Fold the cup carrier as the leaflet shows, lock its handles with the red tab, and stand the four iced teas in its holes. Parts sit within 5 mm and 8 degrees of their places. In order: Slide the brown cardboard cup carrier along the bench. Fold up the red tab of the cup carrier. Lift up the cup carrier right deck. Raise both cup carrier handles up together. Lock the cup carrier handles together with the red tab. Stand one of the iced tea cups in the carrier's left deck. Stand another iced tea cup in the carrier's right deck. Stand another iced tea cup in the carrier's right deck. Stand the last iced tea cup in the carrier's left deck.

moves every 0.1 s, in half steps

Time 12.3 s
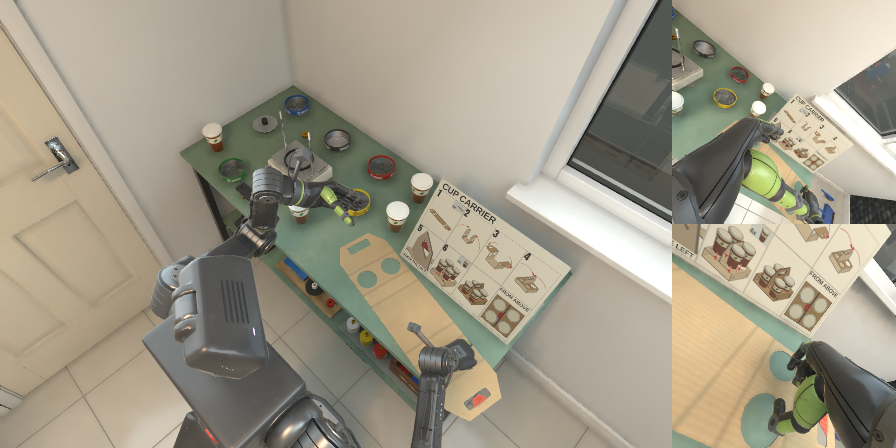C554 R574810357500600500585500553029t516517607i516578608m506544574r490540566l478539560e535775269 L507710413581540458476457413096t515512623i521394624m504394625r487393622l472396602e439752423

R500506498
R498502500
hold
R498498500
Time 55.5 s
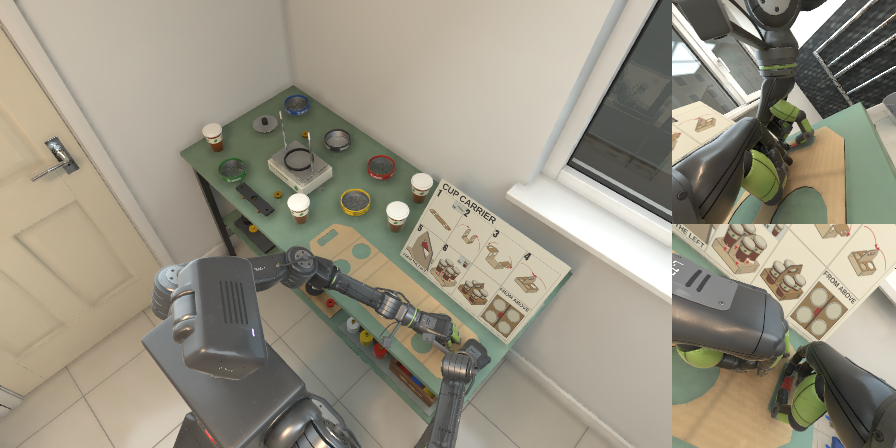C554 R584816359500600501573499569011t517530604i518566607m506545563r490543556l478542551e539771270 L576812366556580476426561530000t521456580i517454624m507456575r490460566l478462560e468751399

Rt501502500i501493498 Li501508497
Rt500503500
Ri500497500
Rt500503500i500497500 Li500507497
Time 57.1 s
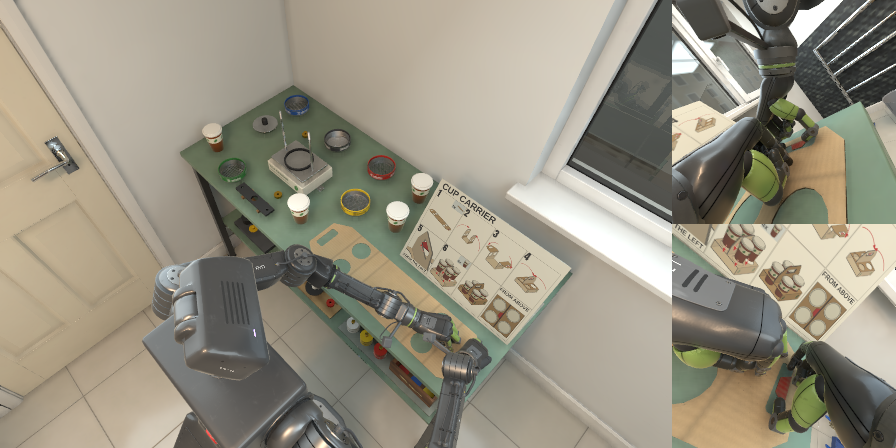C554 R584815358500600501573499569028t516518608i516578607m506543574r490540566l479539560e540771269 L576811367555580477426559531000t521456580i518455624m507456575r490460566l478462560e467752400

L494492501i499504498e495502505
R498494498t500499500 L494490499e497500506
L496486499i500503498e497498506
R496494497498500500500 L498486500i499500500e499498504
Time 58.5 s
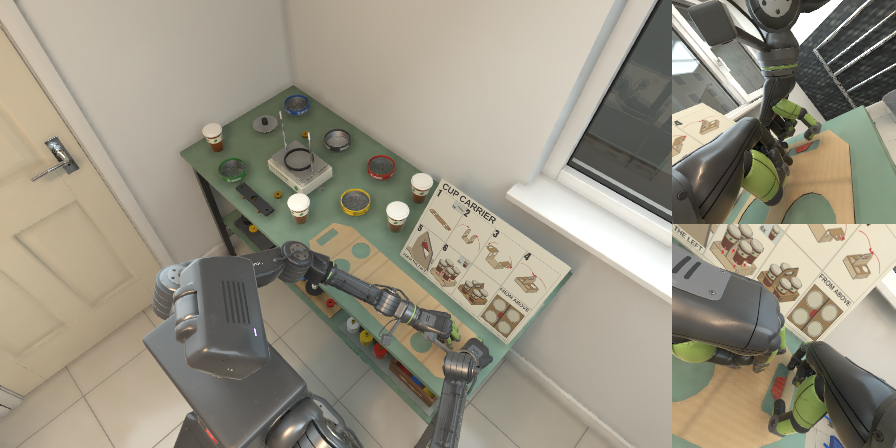C554 R585813358500600500573500569029t516516607i516578607m506543574r490540566l479539560e540770269 L575809367555581478425559531000t521456580i517453624m507456575r490460566l478462560e465752403

R498502500
R496506499
R496506499
R496506499
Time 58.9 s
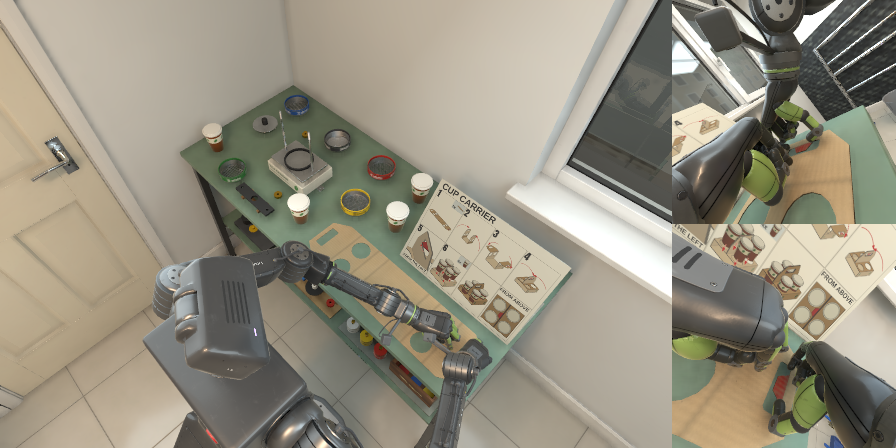C554 R584815358500600500573500569029t516516607i516578607m506543574r490540566l479539560e540771269 L575809367555581478425559531000t521456580i517453624m507456575r490460566l478462560e465752403

R498506500
R498508500
R496506501
R496506501
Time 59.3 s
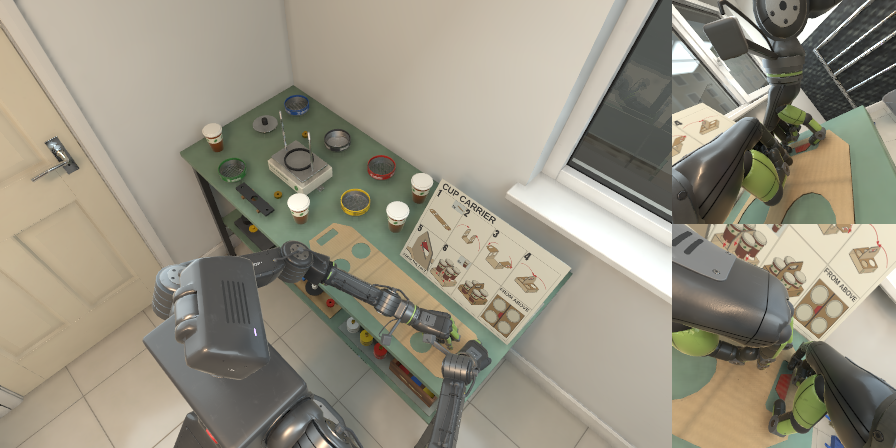C554 R584816358500600500573500569030t515516607i516578607m506543574r490540566l479539560e539771269 L575809367555581478425559531000t521456580i517453624m507456575r490460566l478462560e465752403

R498498500t501500500
hold
hold
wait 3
Rt501505499i500495500
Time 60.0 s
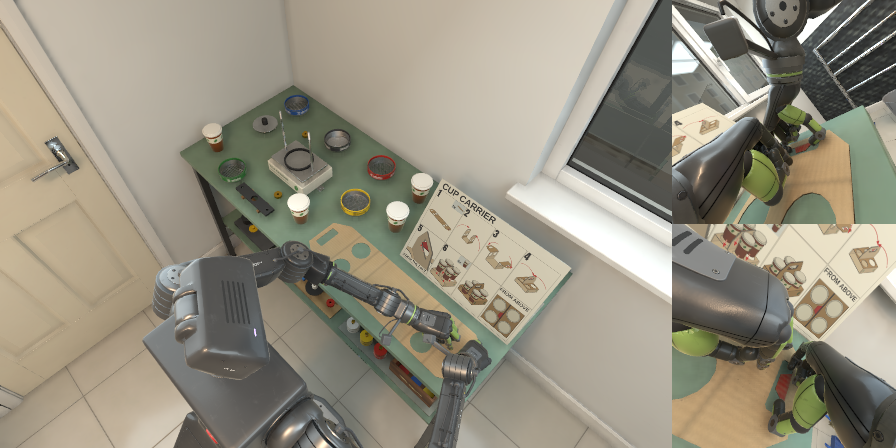C554 R584816358500600500573500569029t516516607i516578607m506543574r490540566l479539560e539771269 L575809367555581478425559531000t521456580i517453624m507456575r490460566l478462560e465752403

hold
Rt501506499i501495500
R498496502t500503500i500495500
Ri500496500
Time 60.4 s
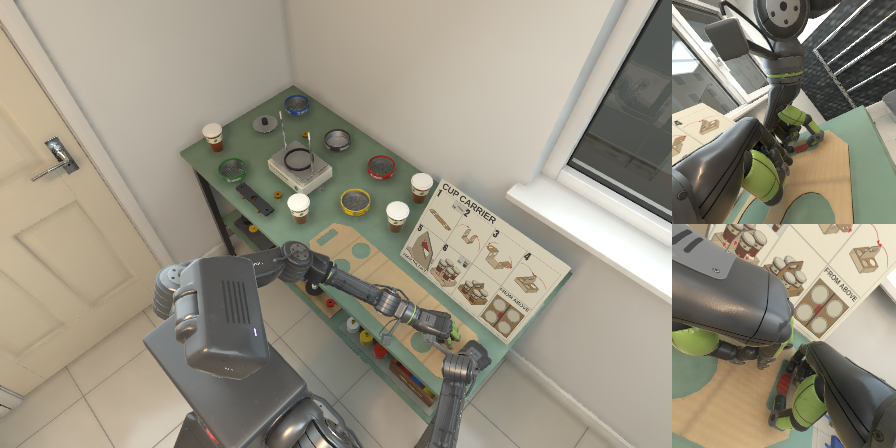C554 R584817358500600500573500569021t517522606i517572607m506543574r490540566l479539560e539771269 L575809367555581478425559531000t521456580i517453624m507456575r490460566l478462560e465752403

Rt500501500i500496500
R496498499t500501500i500495500
Rt501504500
R498500500i501495500
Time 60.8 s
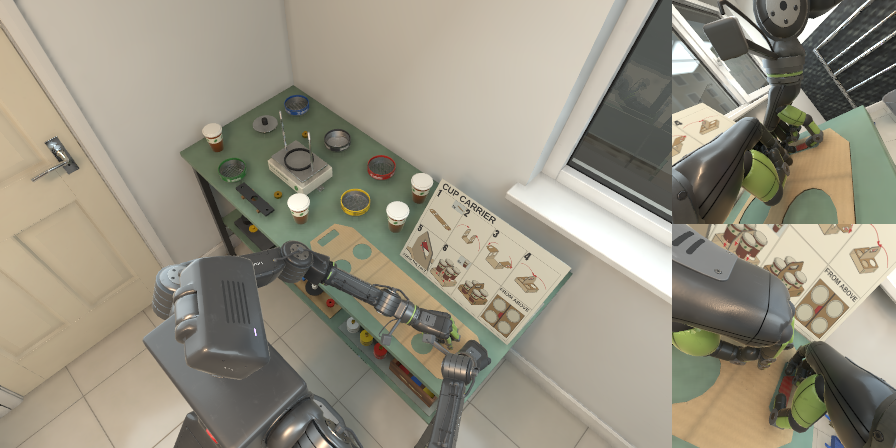C554 R584817358500600500573500569017t517523606i517567608m506543574r490540566l479539560e539771269 L575809367555581478425559531000t521456580i517453624m507456575r490460566l478462560e465752403

Rt501504500i501495500
R498502500t500504500
Rt499500500i500499500
R496502499t500502499i500498499m500500498r500500498l500500498
Rt500503498i500497498m500500497r500500497
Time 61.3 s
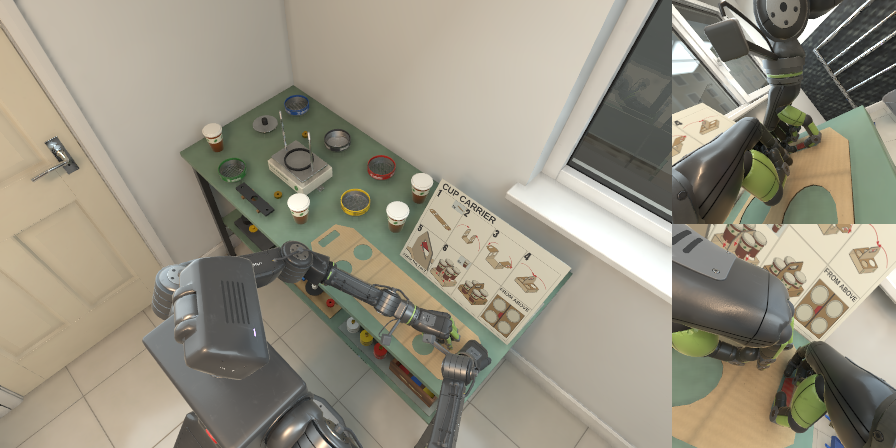C554 R584817358500600500573500568013t517526607i518564608m506543573r490540565l479539559e539771269 L575809367555581478425559531000t521456580i517453624m507456575r490460566l478462560e465752403

R496500499t500504499i500496499m500500497l501500497
Rm500500497r500500497
Rm500500497r500500497l501500497
hold
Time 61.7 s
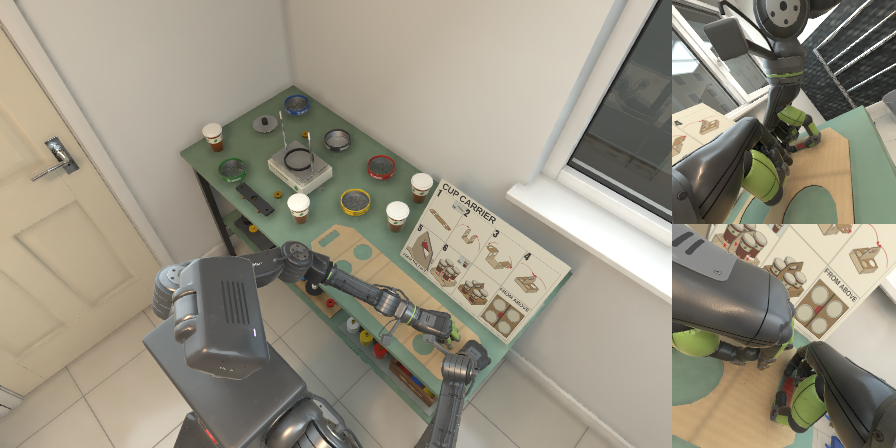C554 R584817358500600500573500569013t517527607i517565608m506543569r490540561l479539556e539771269 L575809367555581478425559531000t521456580i517453624m507456575r490460566l478462560e465752403

Ri501495498m500500497r500500497l500500498
hold
Rm500500497r500501498l500501498
hold
hold
R498500500t500503498m500501498r499501499l500501499
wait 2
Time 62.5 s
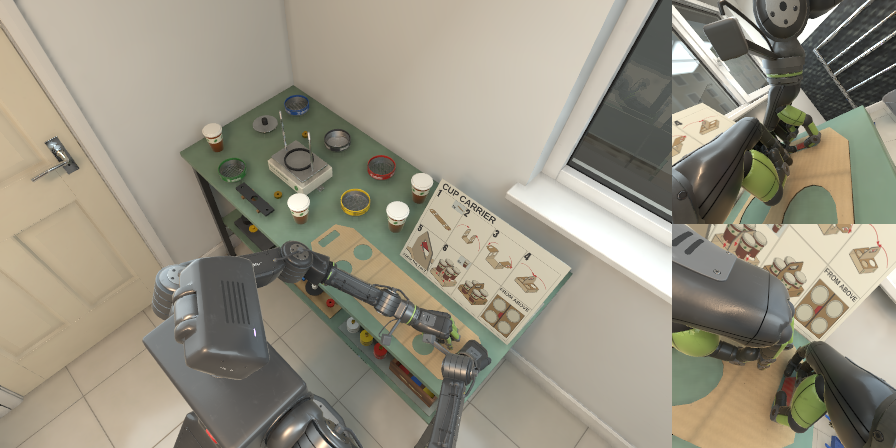C554 R584817358500600500573500569013t517527607i518565608m506544564r490541558l479541552e539771269 L575809367555581478425559531000t521456580i517453624m507456575r490460566l478462560e465752403

B500496500
B500486500
B500473500
B500463500
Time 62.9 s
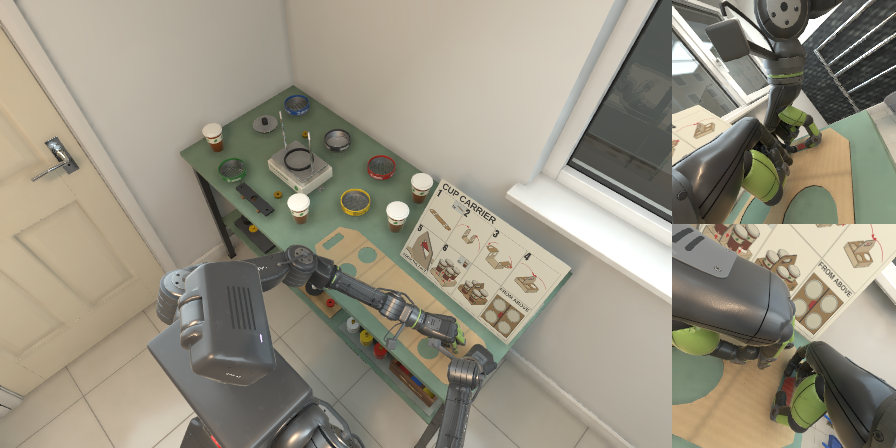C554 R589816353501600500573500569013t517527607i518565608m506544564r490541558l479541552e543771265 L580808363555580478425559530000t521456580i517453624m507456575r490460566l478462560e469752399

B500461500
B499466500
B499478500
hold
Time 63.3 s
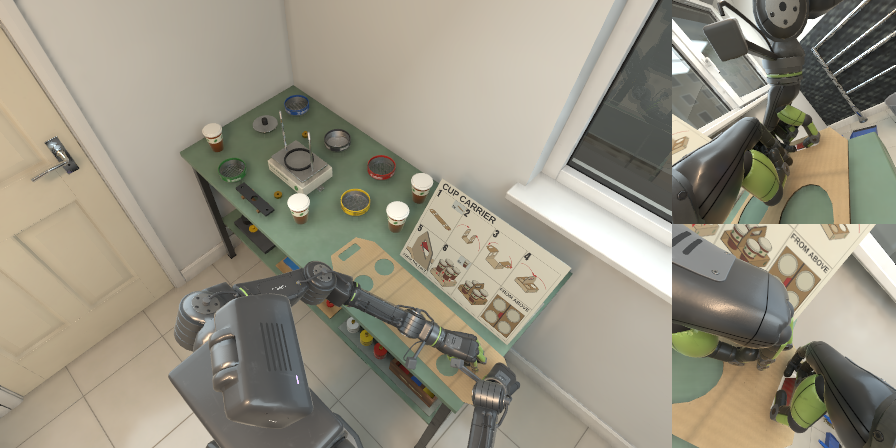C554 R600817342500600501573500568012t518528606i518564607m506544564r490541558l479541552e553771255 L590809351554581478425558531000t521456580i517453624m507456575r490460566l478462560e479752389

hold
hold
hold
hold
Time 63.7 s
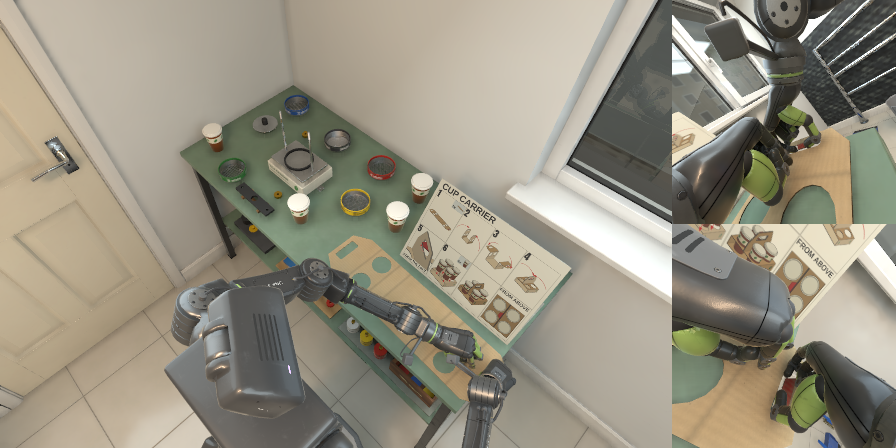C554 R598817344500600500573500569011t517528606i518563607m506544564r490541558l479541552e553772255 L588809354555581478425559530000t521456580i517453624m507456575r490460566l478462560e479752389

hold
hold
hold
hold
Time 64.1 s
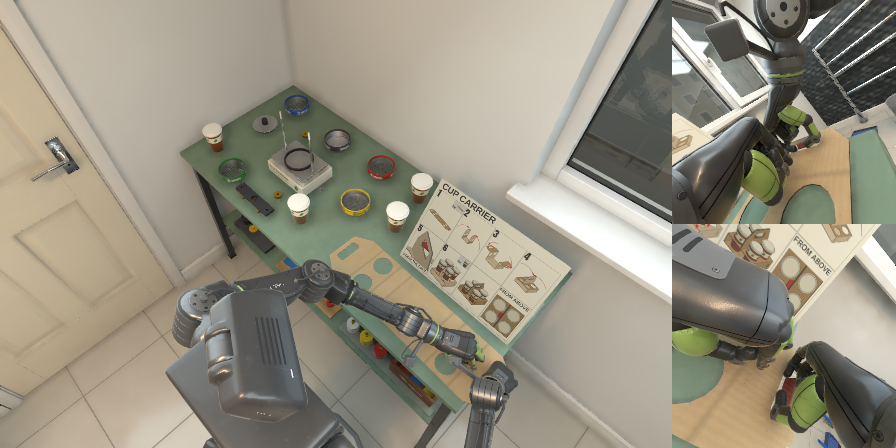C554 R599817343500600500573500568011t517528606i518563607m506544564r490541558l479541552e553771255 L589809353555581478425559531000t521456580i517453624m507456575r490460566l478462560e479752389

hold
R498496500t500502499i500497499r500501500
R498494498t500501500i500499500r500501500
R500492498t500498500i500502500r500499500
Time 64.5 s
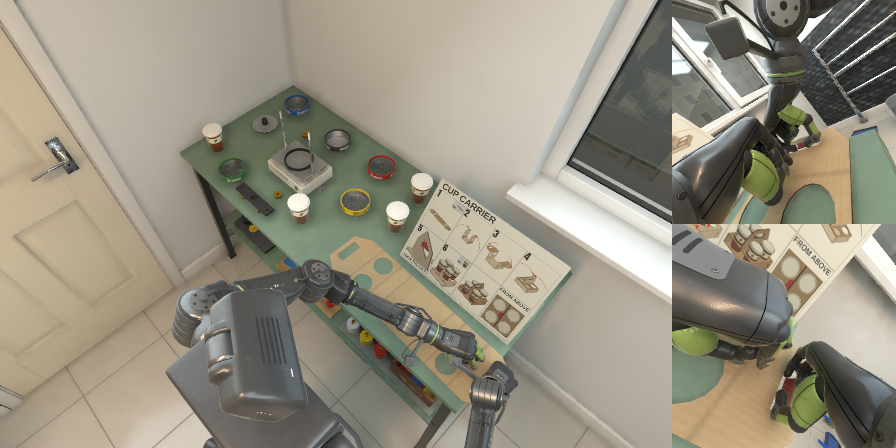C554 R599816343500600500573500569011t517528607i518564608m506544564r490542558l479541552e553771255 L589809353555581478425559531000t521456580i517453624m507456575r490460566l478462560e479752389

Rt500495500i500504499r500499500 L498498500
R500492498t499491500i499510500m500500502r500499501l500500501 L498500498
R500492498t499492499m500499505r500499503 L499502496502502502500
R501492496500502500500t499493500m500500506r500499506l500498505 L499504496
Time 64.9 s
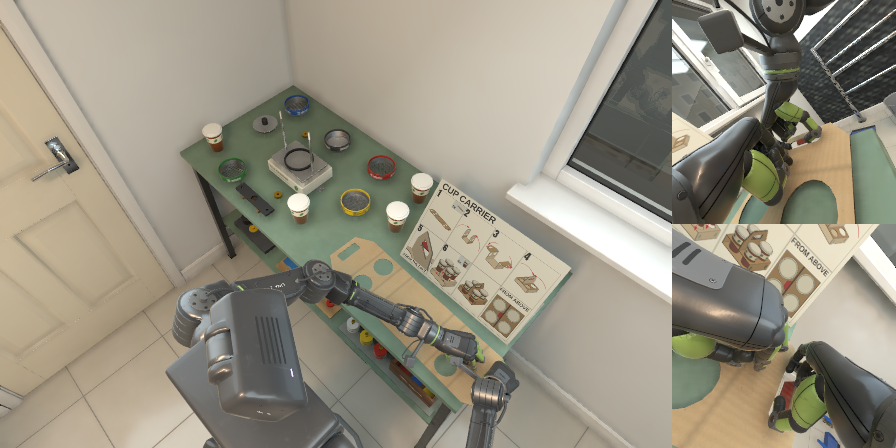C554 R599815343500600500573500568024t517519606i517573607m506544567r490540560l478541553e554771254 L589809352554581478425558532000t521456580i517453624m507456575r490460566l478462560e480751388

R499494496500504500500t499495500i499503501m500500506 L500502498
R499496494500504500500t499499500i499501500m500500505r500500504l500500503 L499502496500502500500e506502491
R501496496500504500500t501502500l501500502 L498502498502502500500e506502491
R500496498t501503500m500500502r500500502 L498500500e505500493
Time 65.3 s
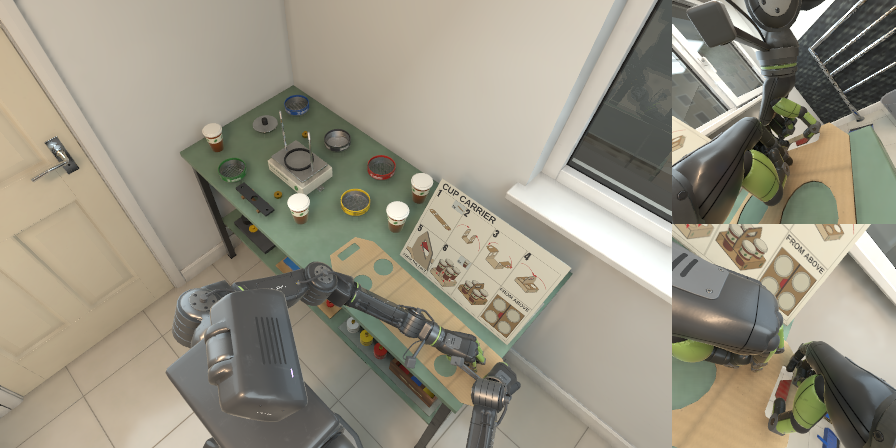C554 R599815342500600500575500566027t516517607i516574608m506544573r490540564l478540557e554771254 L590811352553582478425557533000t521456580i517453624m507456575r490460566l478462560e481751387

R498496500l500500502 Le503500496
Rt500501500m500500501
Rl500500501
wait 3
R498496498
hold
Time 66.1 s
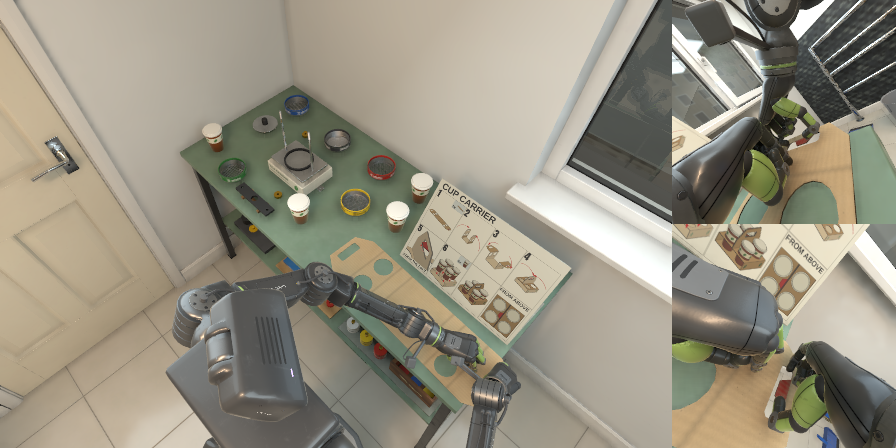C554 R600815342500600500575500566025t517519607i516574607m506544574r490540566l479539559e554771254 L590811352553582478425557533000t521456580i517453624m507456575r490460566l478462560e481752387

hold
hold
L498500500
L500506500
L500510498
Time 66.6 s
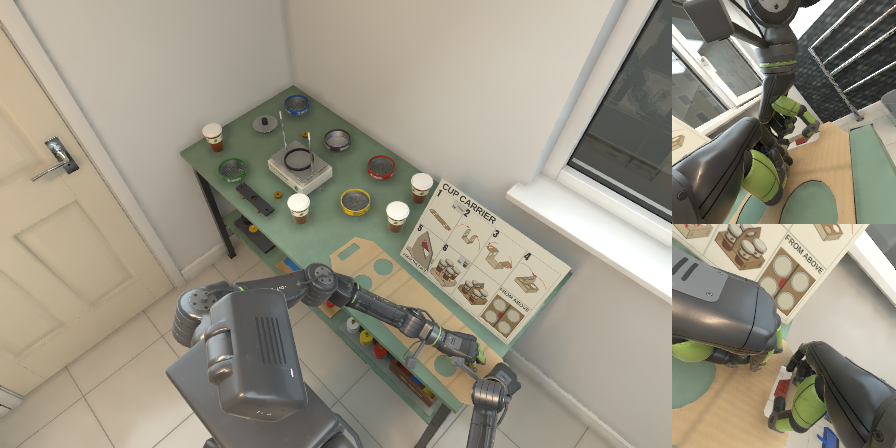C554 R600815342500600500575500566025t517519607i516574607m506544574r490540566l479539559e554771254 L590811352553582478425557533000t521456580i517453624m507456575r490460566l478462560e481752386

L500510498
L500512500500500502500i500498501
L498514500
L496514501i500497501
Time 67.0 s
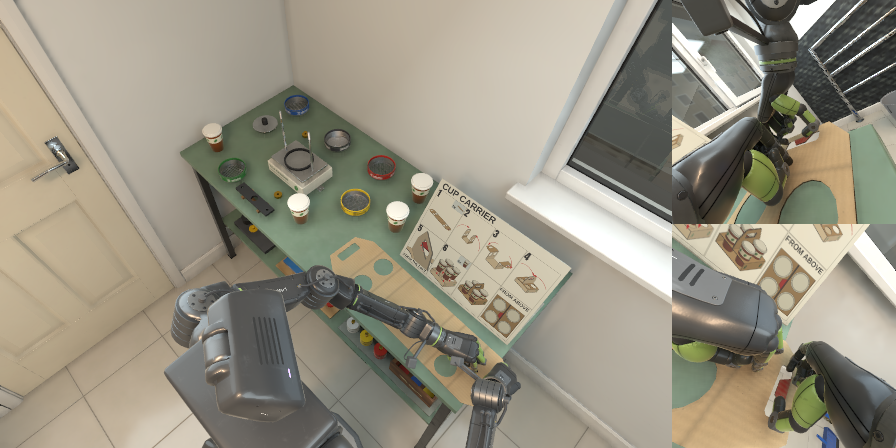C554 R599814342500600500575500566025t517519607i516574607m506544574r490540566l479539559e554771254 L590812352553582477425558533000t521456580i518453624m507456575r490460566l478462560e482751384

L496516501i499497501
L496516501
L494516501
L493516503
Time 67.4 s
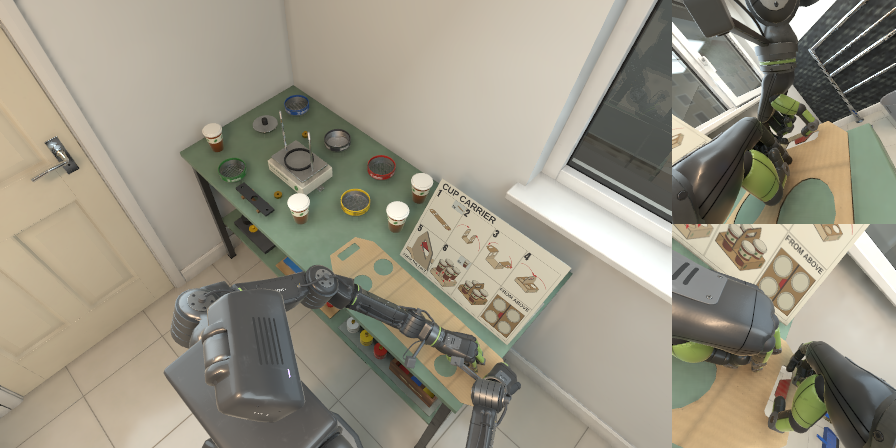C554 R599815342500600500575500566025t517519607i516574607m506544574r490540566l479539559e554771254 L590812352553581477425558532000t521456580i517451625m507456575r490460566l478462560e482752385

hold
L495516503i500501500
R498498500 L493516503
Li500502499
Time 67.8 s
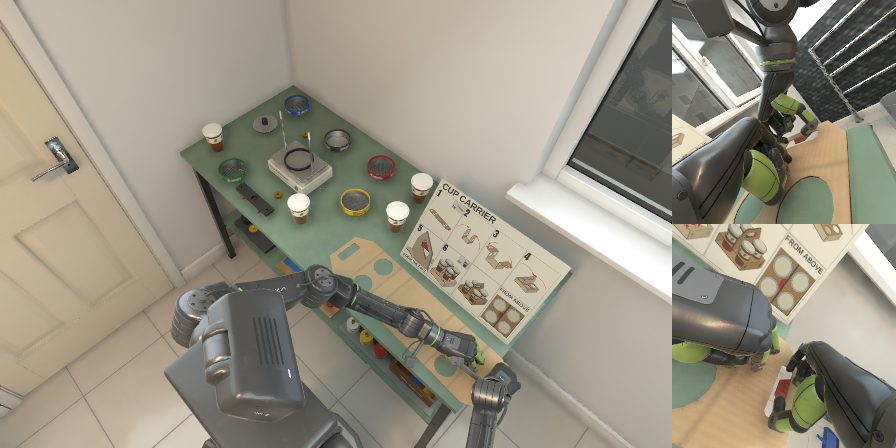C554 R599815342500600500575500566025t517519607i516574607m506544574r490540566l479539559e554771254 L589812352553581477425558532000t521456580i517449626m507456575r490460566l478462560e481752385

hold
Li500502499
hold
Li501504499
R498498500 Li501505499
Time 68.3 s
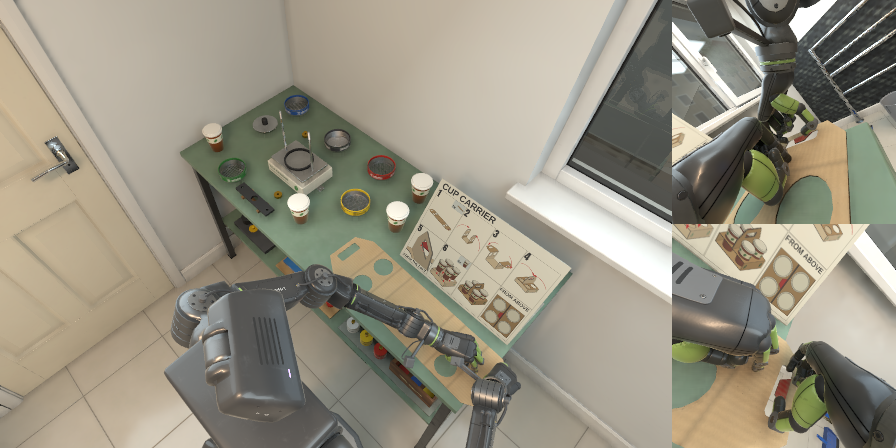C554 R599815342500600500575500566025t517519607i516574607m506544574r490540566l479539559e554771254 L589812352554581477425558532000t521456580i517448626m507456575r490460566l478462560e481752385

R497500495 L498516502
R495502493500502500500
R495502493 Li501507498
R495504495 Li501507497
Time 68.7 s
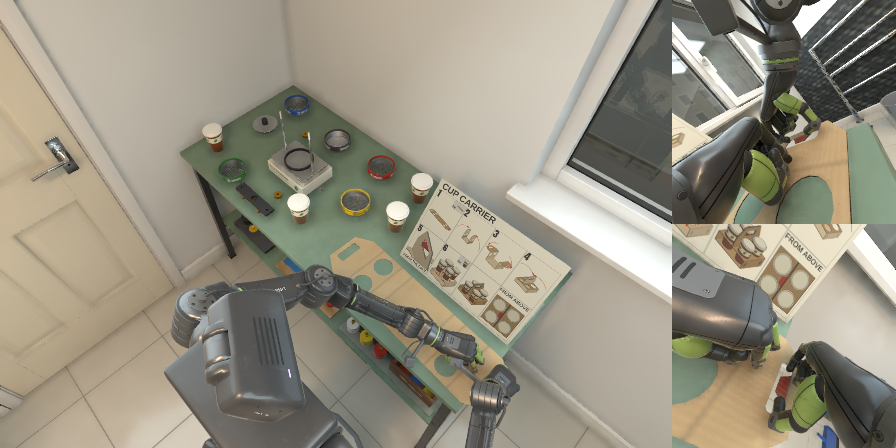C554 R599815340500600500575500566025t517519607i516574607m506544574r490540566l479539559e553771253 L589812352554581477425558532000t521456580i517449625m507456575r490460566l478462560e481752385

R496506497 Li501508497
R498506500 L495518503
R500504502
R500502502
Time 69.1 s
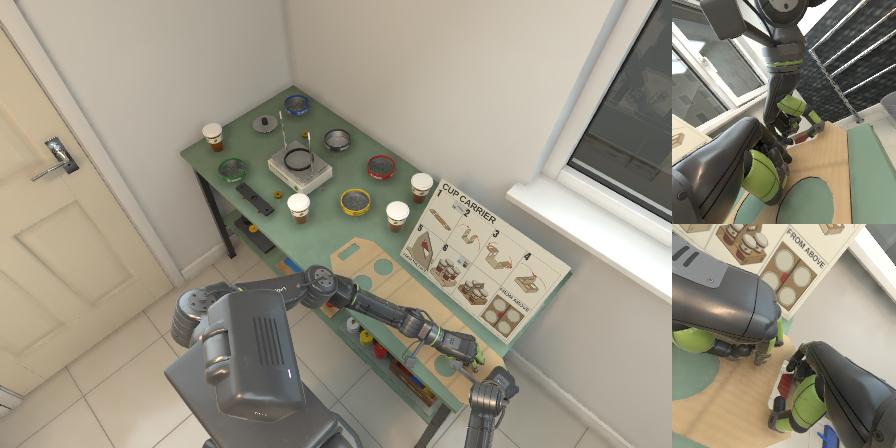C554 R599817340500600500576500566025t517519607i516574607m506544574r490540566l479539559e553771252 L590812352554581477426558532000t521456580i517450625m507456575r490460566l478462560e481752385

Li501508497
hold
Li501509497
Rt500501500
Li502510496
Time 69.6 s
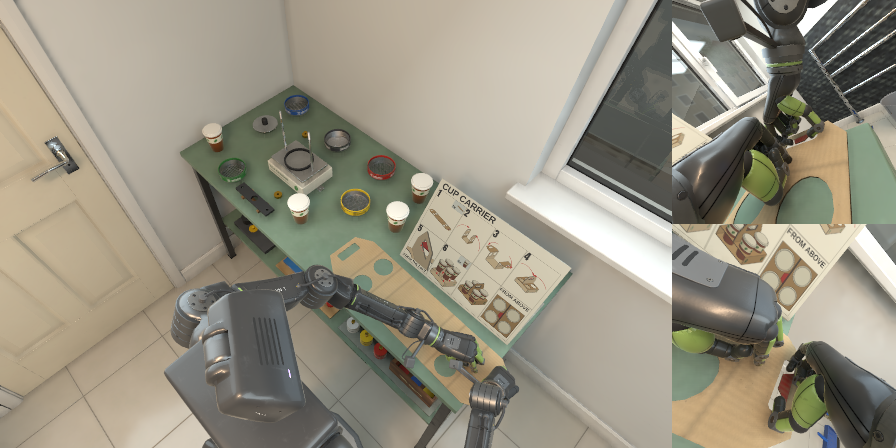C554 R599817340500600500575500566024t517520607i516574607m506544574r490540566l479539559e553771253 L590812352554581477426558532000t521456580i517450625m507456575r490460566l478462560e481752385

Li502510496
R498500502 L493518503i502510496
hold
Li501510496
R498498500
hold
hold
Rt500499500 Li502510496
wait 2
Rt500504500i500495500
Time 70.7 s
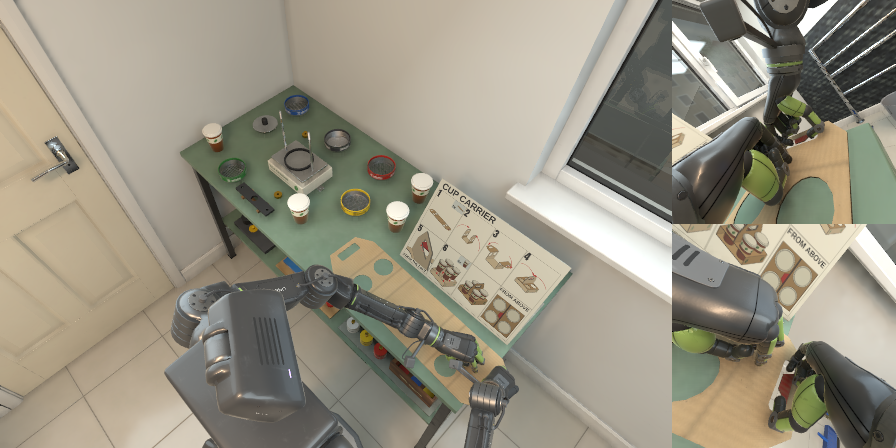C554 R598817340500600500575500566024t516520606i516574607m506544574r490540566l479539559e553771253 L590812352554581477426559532000t521456580i517450625m507456575r490460566l478462560e481752385

R500498500 Li502513494
Ri500495500 Li502514494
Rt501503500i501495500 Li503515494
Ri500501500 Li503515493
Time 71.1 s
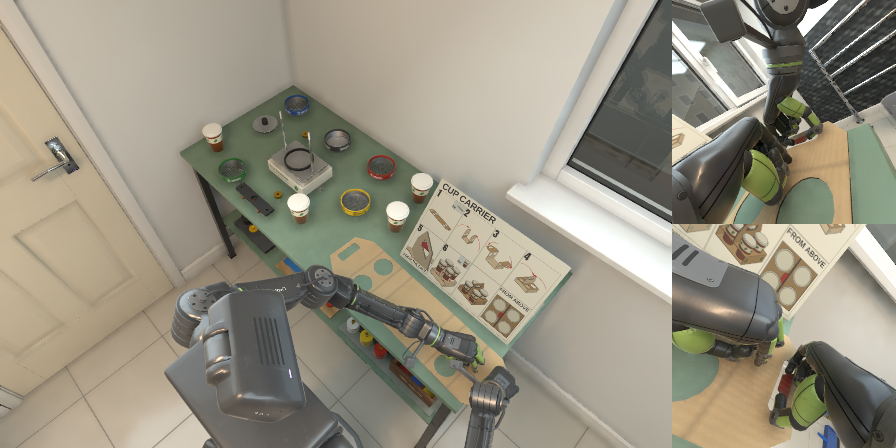C554 R599817340500600500575500566018t517524607i517569608m506544574r490540566l479539559e553771253 L590812352554581477426559532000t521456580i517450625m507456575r490460566l478462560e481752385

Rt500499500i500499500
Rt499500499i500497499m500500499r500501499l500500499
Rt500501499i501495498m500500497r500500497l501500497 Li502511495
Li502510496
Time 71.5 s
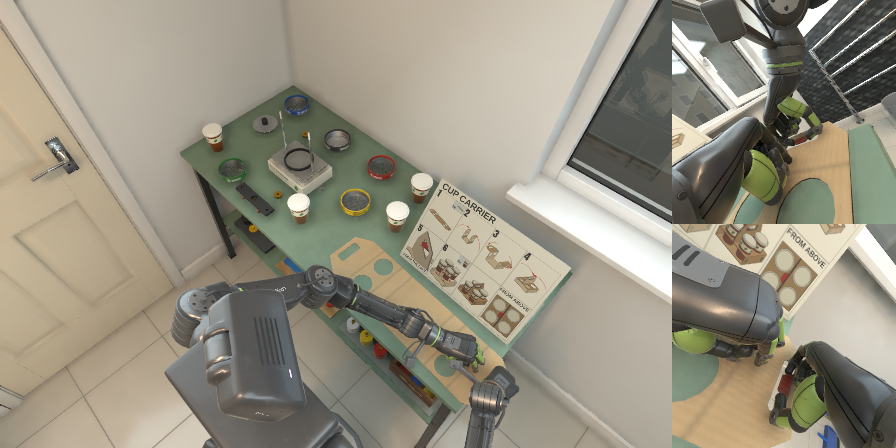C554 R599817340500600500575500566018t517524606i517569608m506544573r490540565l479539558e553771253 L590812352554581477426559532000t521456580i517451625m507456575r490460566l478462560e481752385

Rt500503499i501495498m500500497r500500497
Rm500500497r500500497l500500498 Li503515494
Rm500500497l500500498
Rm500500497r500500497l500500498
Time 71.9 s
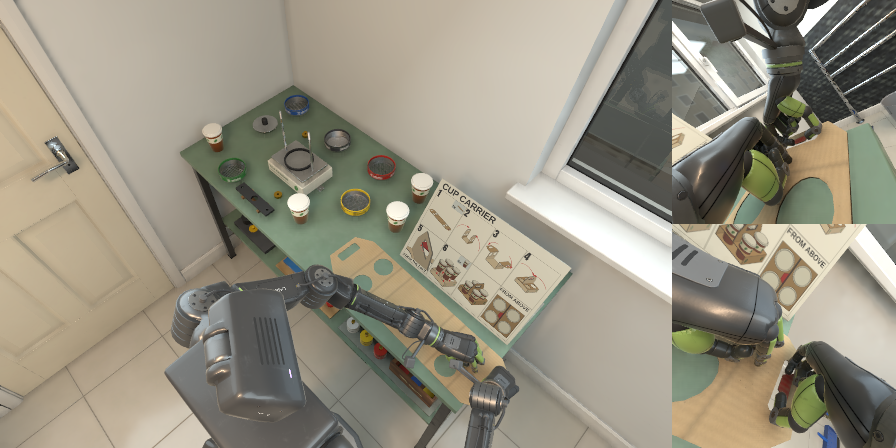C554 R599817340500600500575500566017t517524606i517569608m506544569r490540561l479539555e553771253 L590812352554581477426559532000t521456580i517451625m507456575r490460566l478462560e481752385

Rm500500497l500501498
L493520503
Rm500500497r500501498l500501498
hold
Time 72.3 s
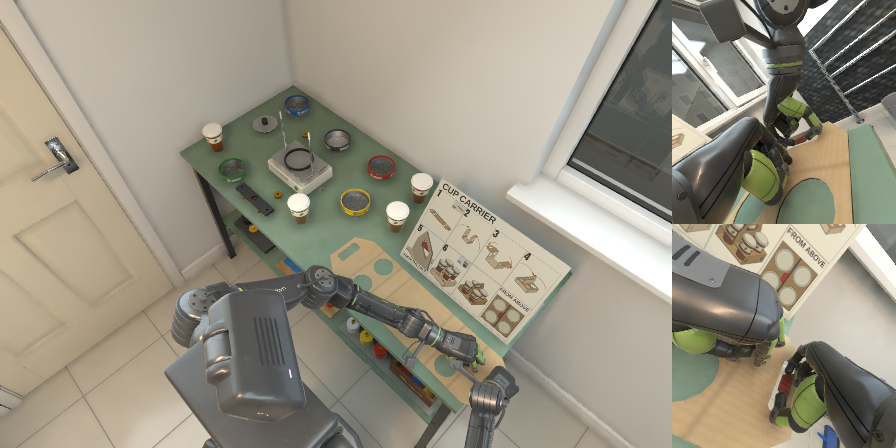C554 R599817340500600500575500566017t517525606i517569608m506544565r490540558l478541553e553771253 L590812352554581477426559532000t521456580i517452625m507456575r490460566l478462560e481752385

hold
Rt500501499i500497499
Rt500501500i500499500m500500501r500500501l500500501
Rt500498500i500502500
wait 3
Rm500500504r500500502l500500502
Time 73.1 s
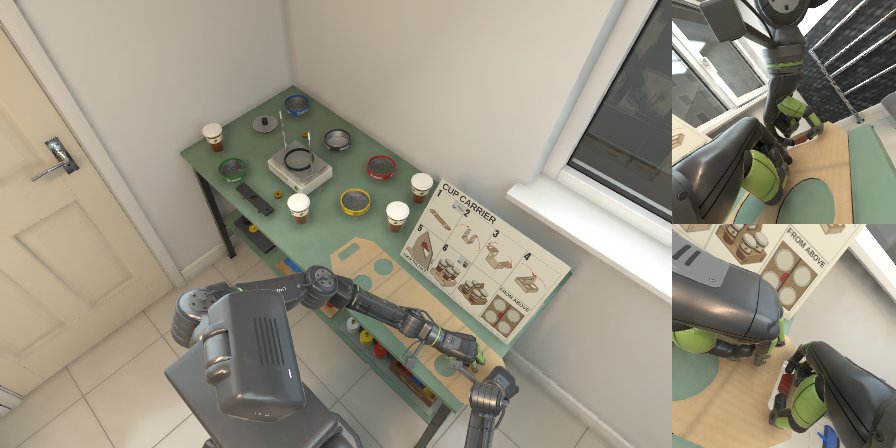C554 R599817340500600500575500566019t517523606i517571608m506544565r490541559l478541553e553771253 L590812352554581477426559532000t521456580i517452625m507456575r490460566l478462560e482752385

R500500502m500500505r500499503
Rm500500505
R500500502498500502500m500500504r500500502l500500502
Rr500500502
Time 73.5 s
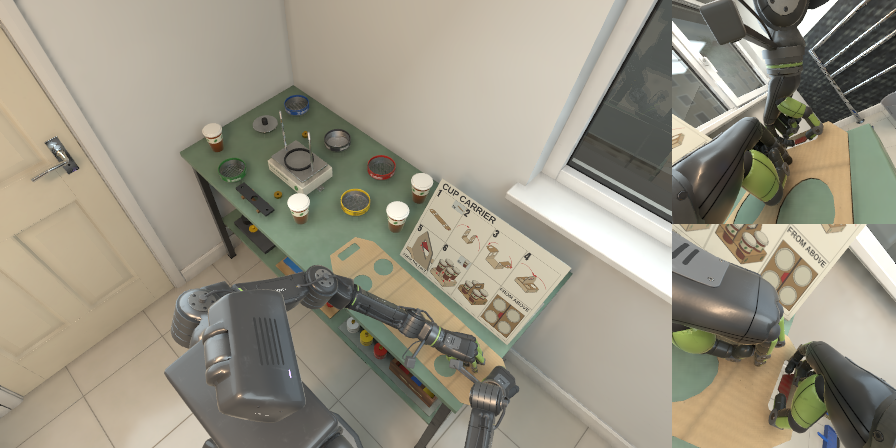C554 R599817340499600499576501566020t517523606i517571608m506544571r490540562l478541555e553771253 L590812352554581477426559532000t521456580i517452625m507456575r490460566l478462560e482752385

R500500502498500502500r500500502
R500502502498500502500i499501500r500500502
R500502502498500502500l501499502
Rt499500500
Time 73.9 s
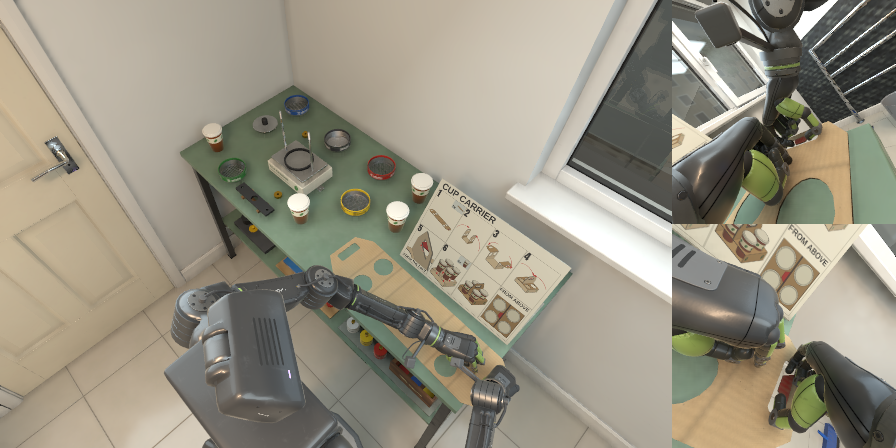C554 R599817341498600498576502565019t517523606i517570607m506544572r490540564l478540557e553771254 L590812352554581477426559532000t521456580i517451625m507456575r490460566l478462560e482752385

Rl501499501
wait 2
Ri501496501m500500502r500500502l500500502
hold
Ri501495500
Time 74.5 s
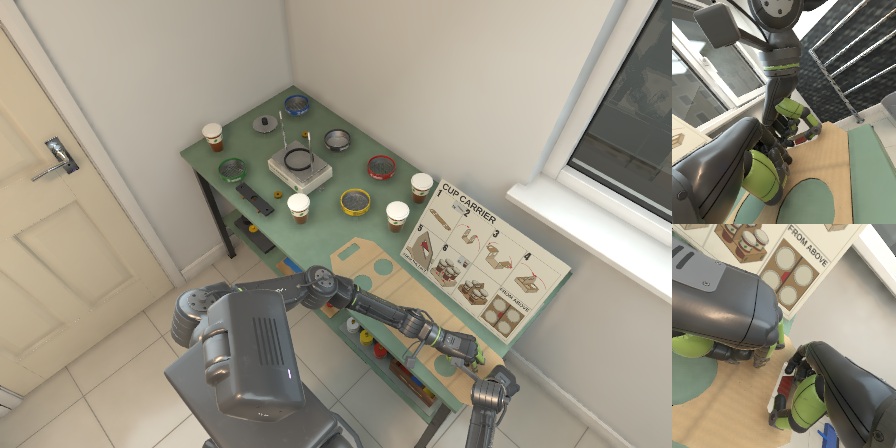C554 R599817341499600498576502565019t517522607i517569608m506544574r490540566l479539560e553771254 L590812352554581477426559532000t521456580i517451625m507456575r490460566l478462560e482752385

Ri501495500
Ri501494500
Rt500501500
Ri500499499
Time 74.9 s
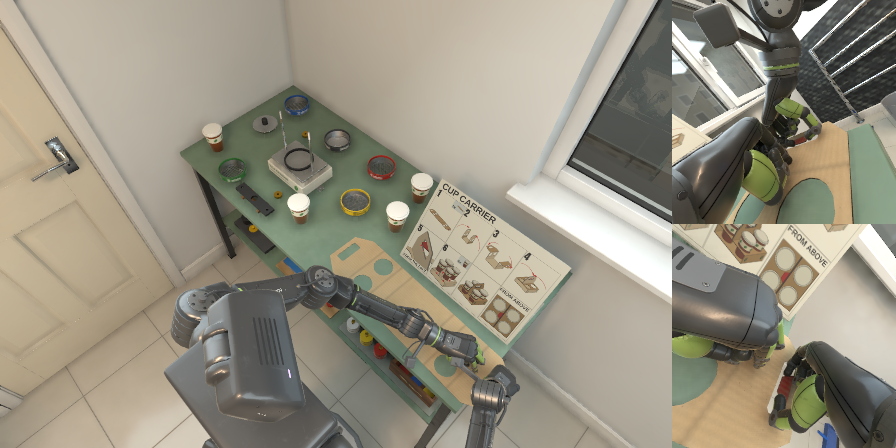C554 R599817341499600498576502565018t517522607i518565608m506544574r490540566l479539560e553771254 L590812352554581477426559532000t521456580i517451625m507456575r490460566l478462560e482752385

Rt500504499i500498498m500500499r500500498l500500498
Rt500505498i500497498m500500497r500500497
Rl501500497
Rm500500497r500500497
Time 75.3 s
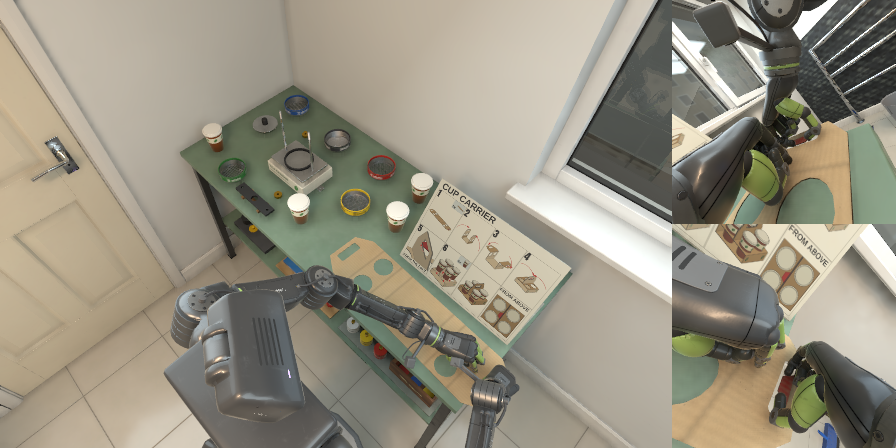C554 R599817341498600498575502566016t517524607i517566608m506544572r490540564l479540557e553771254 L590812352554581477426559532000t521456580i517451625m507456575r490460566l478462560e482752385

Rm500500497r500500497l501500498
Rm500500497r500500497l500500498
hold
Rm500500497r500501497l500500498
hold
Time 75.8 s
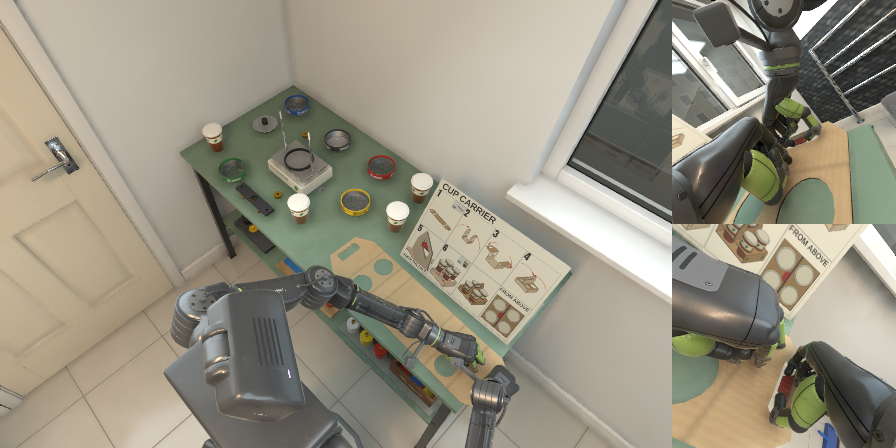C554 R599817341498600498575502566016t517524607i517566608m506544568r491540560l479540555e553771254 L590812352554581477426559532000t521456580i517451625m507456575r490460566l478462560e482752385

hold
Rm500501498r499501499l500501498
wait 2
R500500500r500501499l500501499
R500498500500500500500
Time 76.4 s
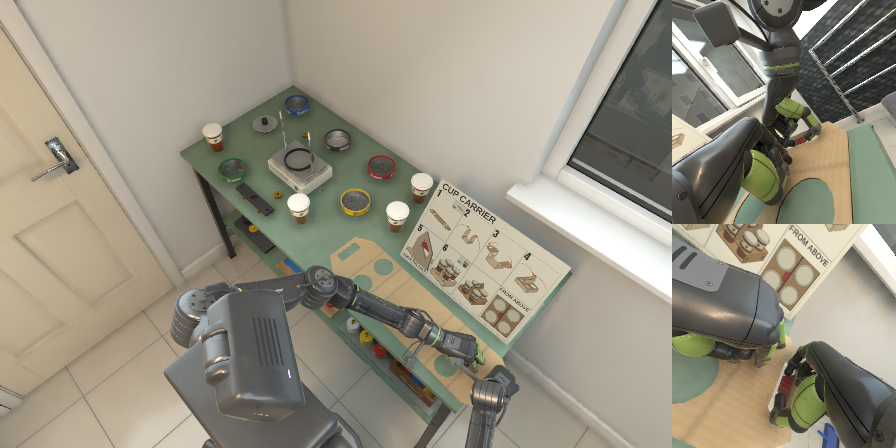C554 R599817341498600498575503566016t517524607i517567608m506545565r490541558l478541552e553771254 L590812352554581477426559532000t521456580i517451625m507456575r490460566l478462560e482752385

R500496500502500498500
R500494500
R500492498t500501499
R500490498t499501499m500500501r500500501l500499501
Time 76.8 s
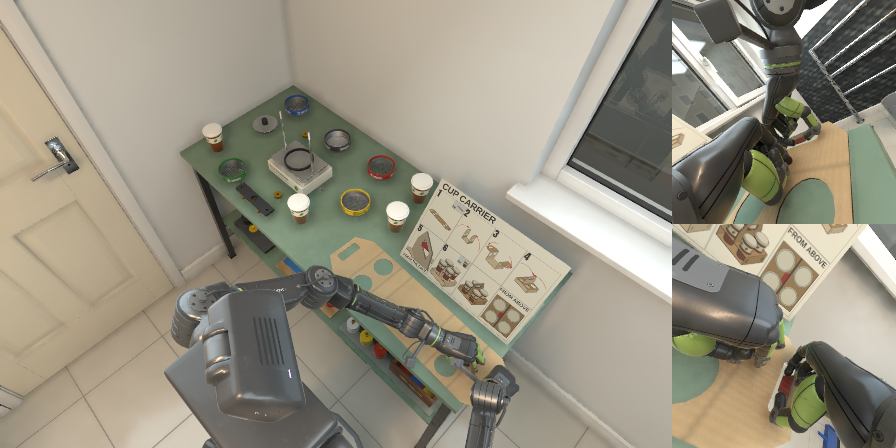C554 R599816341499600499575501566016t517525607i517567608m506545565r490542557l478541552e553771253 L590812352554581477426559532000t521456580i517452625m507456575r490460566l478462560e482752385

hold
R500492498
R500492498t499503498i501494498l501500500
Rm500500499r500500499
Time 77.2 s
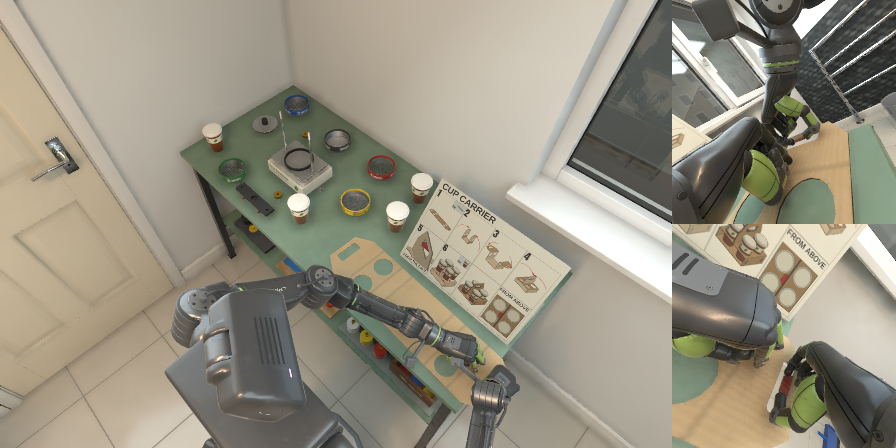C554 R599816341499600499575502566016t517525607i517566608m506545566r490542558l478541553e553771253 L590812352554581477426559532000t521456580i517452625m507456575r490460566l478462560e482752385

hold
hold
R502492498507500505500
R503492496514500513500m500500501r500500501
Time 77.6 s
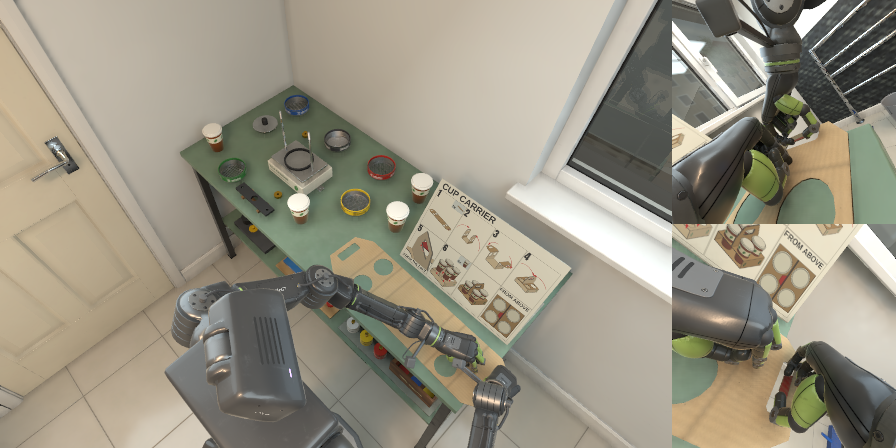C554 R599816341495600503575502566016t517525607i518566608m506545565r490542558l479541552e553771253 L590812352554581477426559532000t521456580i517452625m507456575r490460566l478462560e482752385

R503494494519500518500l500500501
R503496494523500520500
R503496494523500520500
R503496492523500520500
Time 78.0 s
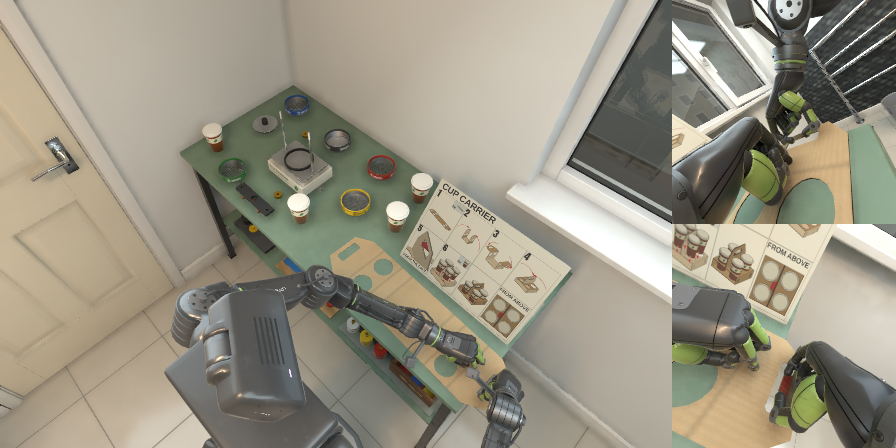C554 R599815341481596519575502566015t517525607i518566608m506545566r490542559l478541553e553770248 L590812352554581477426559532000t521456580i517452625m507456575r490460566l478462560e482752385

R503496492525500521500
R503496492524500523500
R503498492522500522500
R503498492523500520500
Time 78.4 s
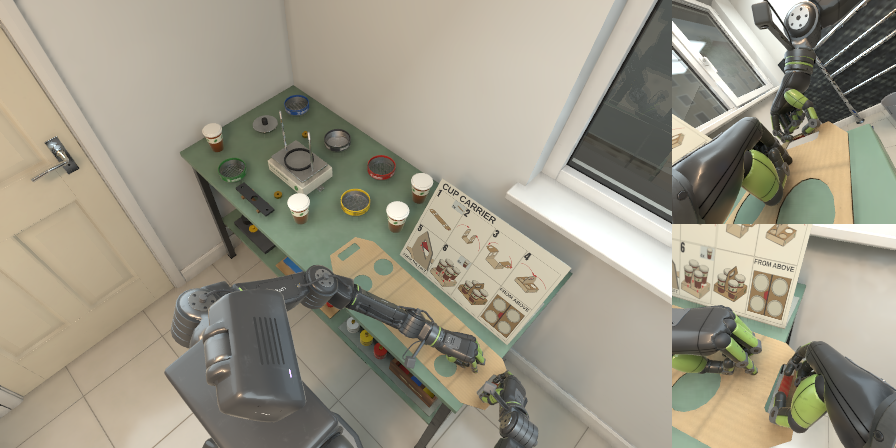C554 R599814341466587536575501567015t518525607i518566608m506545566r490542559l478541553e552769246 L590812352554581477426559532000t521456580i517452625m507456575r490460566l478462560e482752385

R503500492523500520500
R503500492522502522500
R503500492521502520500
R503500494518500515500
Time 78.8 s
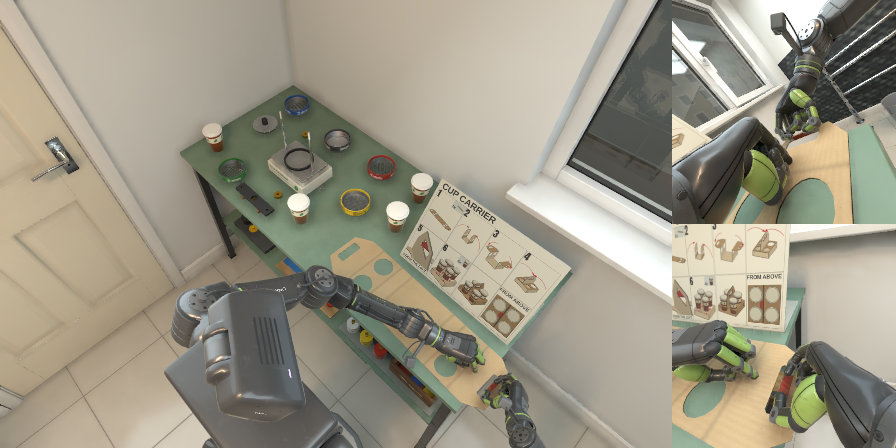C554 R599814340455574550575501566015t517525607i518566608m506545566r490542559l478541553e550771246 L590812352554581477426559532000t521456580i517452625m507456575r490460566l478462560e482752385

R503500494511500508500
hold
R501500496500500502500
hold
